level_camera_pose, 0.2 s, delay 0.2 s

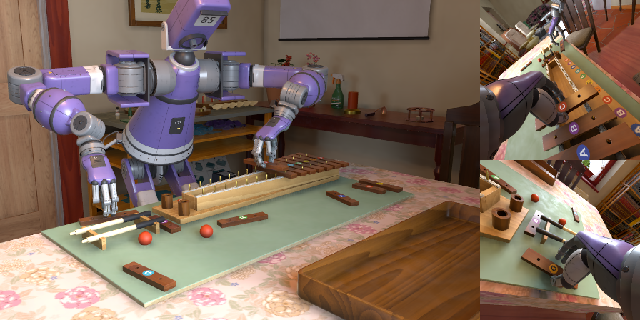R -339 405 1183, 0 100 0, 46 0 -89, 37, tips 15 21 124, 24 73 125, 6 73 125, -10 40 66. L 79 340 1424, 0 100 0, 72 0 70, 24, tips 15 -28 124, 24 -67 125, 6 -66 125, -10 -43 56. Base. Camera 448, 0 23 97, 100 0 0
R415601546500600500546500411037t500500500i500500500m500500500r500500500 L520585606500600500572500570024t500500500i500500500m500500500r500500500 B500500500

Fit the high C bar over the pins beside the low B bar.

L520586606500600500573500568009t501489497i499505499m500505498
